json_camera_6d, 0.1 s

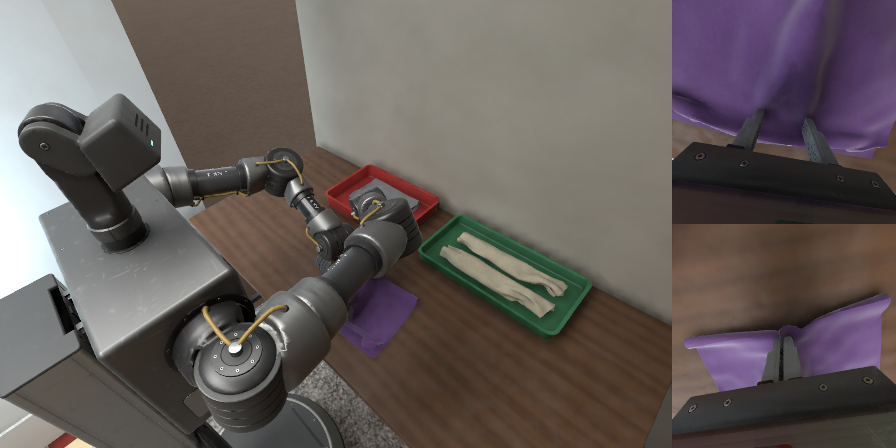R 125 156 1119, 9 73 68, 71 44 -56, 2. L 16 256 1060, 10 72 69, 70 44 -56, 54. Base. Camera 1755, -9 -72 -68
{"right": {"position": [0.125, 0.156, 1.119], "rotation": [0.702, -0.532, 0.474, 0.706, 0.436, -0.558], "gripper": 0.002}, "left": {"position": [0.016, 0.256, 1.060], "rotation": [0.703, -0.541, 0.461, 0.704, 0.436, -0.561], "gripper": 0.054}, "base": [0.000, 0.000, 0.000]}

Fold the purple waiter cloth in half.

{"right": {"position": [0.125, 0.156, 1.119], "rotation": [0.702, -0.532, 0.473, 0.706, 0.436, -0.558], "gripper": 0.000}, "left": {"position": [0.017, 0.258, 1.063], "rotation": [0.703, -0.541, 0.462, 0.704, 0.436, -0.561], "gripper": 0.054}, "base": [0.000, 0.000, 0.000]}
